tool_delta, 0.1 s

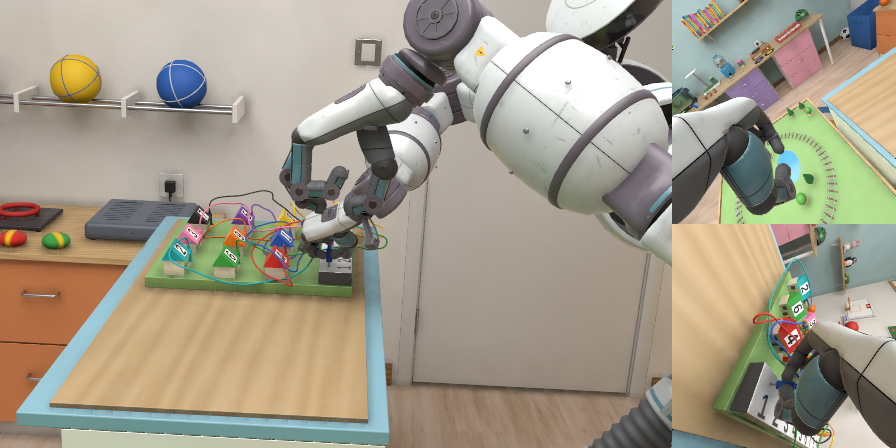R 12 601 1793, 12 77 63, -98 0 18, 0, tips 23 44 133, 27 70 136, 9 55 79. L 11 282 988, 0 100 0, 100 0 -9, 7, tips 24 -38 133, 26 -78 135, 8 -54 93. Base. Camera 688, 1 28 96, 100 -5 0

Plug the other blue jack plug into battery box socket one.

R505498497500500500501t502507497i501492496m500500500 L500500500500500500501t500500500i500500500m500500500 B500500500
